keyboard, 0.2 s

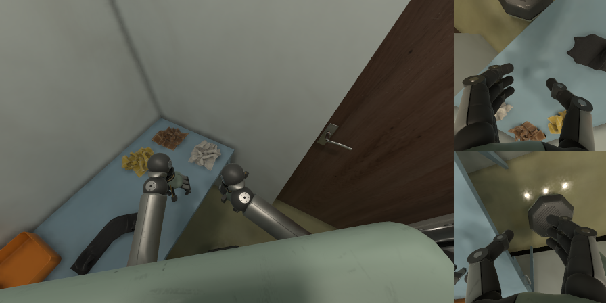R 18 713 251, 0 100 0, 79 0 -62, 57, tips 0 -38 145, 23 36 147, 0 36 147, -23 36 147. L -225 714 291, 1 100 0, -95 1 -32, 56, tips 0 37 145, 23 -36 146, 0 -37 146, -23 -36 147. Base. Head -9 54. Camera 1657, 0 81 58, 100 0 0

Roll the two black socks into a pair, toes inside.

L> a11 f4 s8 e1 x6 thumb 0 -4 0 index 0 4 0 middle 0 4 0 ring 0 5 0
